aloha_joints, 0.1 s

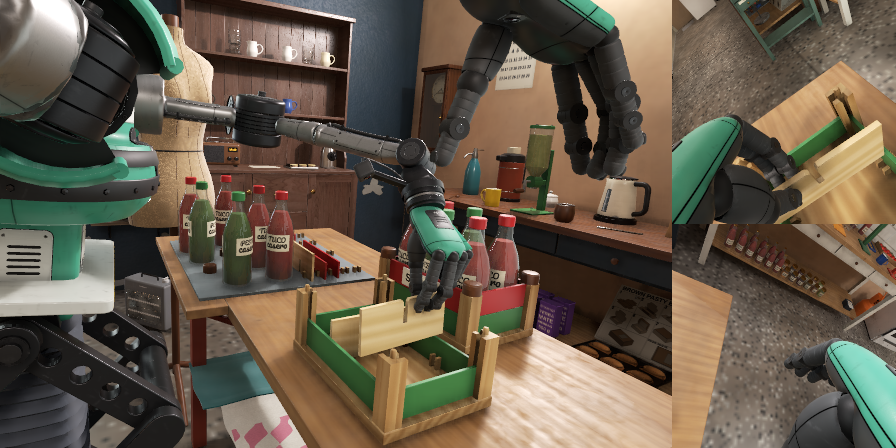R joints 69 118 -40 130 -87 73 -138, 354 -423 359, -1 1 -100, 94 -35 -1, 96, tips 15 -12 123, 21 106 124, 4 106 125, -13 107 122, -28 104 102. L joints 92 -3 -98 59 118 -55 -39, 467 -192 136, -11 3 -99, 5 100 2, 1, tips 16 -38 125, 24 -55 125, 6 -53 125, -10 -43 56, -22 -42 51. Torso joints 264. Base. Camera 78 -663 368, 45 87 -21, 89 -45 6
[1.610, -0.047, -1.714, 1.031, 2.062, -0.960, -0.686, 0.01, 0.016, -0.038, 0.125, 0.024, -0.055, 0.125, 0.006, -0.053, 0.125, -0.010, -0.043, 0.056, -0.022, -0.042, 0.051, 1.206, 2.054, -0.693, 2.268, -1.524, 1.280, -2.403, 1.00, 0.015, -0.012, 0.123, 0.021, 0.106, 0.124, 0.004, 0.106, 0.125, -0.013, 0.107, 0.122, -0.028, 0.104, 0.102, 0.264, 0.000, 0.000, 0.000]

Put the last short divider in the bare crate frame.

[1.563, 0.009, -1.676, 1.083, 2.041, -0.916, -0.718, 0.00, 0.015, -0.051, 0.121, 0.023, -0.050, 0.123, 0.006, -0.047, 0.122, -0.011, -0.042, 0.056, -0.021, -0.041, 0.052, 1.206, 2.052, -0.689, 2.268, -1.523, 1.283, -2.402, 1.00, 0.015, -0.012, 0.123, 0.021, 0.106, 0.124, 0.004, 0.106, 0.125, -0.013, 0.107, 0.122, -0.028, 0.104, 0.102, 0.264, 0.000, 0.000, 0.000]
